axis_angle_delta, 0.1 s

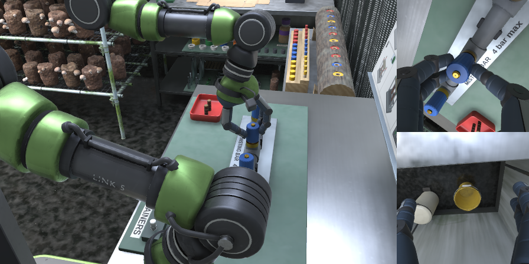R 624 -271 88, 0 0 -100, 100 0 0, 126, tips 0 -75 146, 12 74 147, -12 74 147. L 677 161 117, 28 11 -95, -87 -40 -30, 22, tips 0 18 145, 12 -20 146, -12 -20 146. Base. Camera 728 -549 617, -20 79 -58, 98 21 -4

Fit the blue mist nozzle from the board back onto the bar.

right position: 0.1 0.0 0.0; rotation: -0.83 -0.56 0.00 0.1
left position: 0.0 0.3 -0.1; rotation: 0.01 0.01 -1.00 38.3; gripper: 0.7; thumb: 0.0 -1.1 -0.4; index: 0.0 1.1 -0.3; middle: 0.0 0.9 -0.3
base: 0.0 0.0 0.0
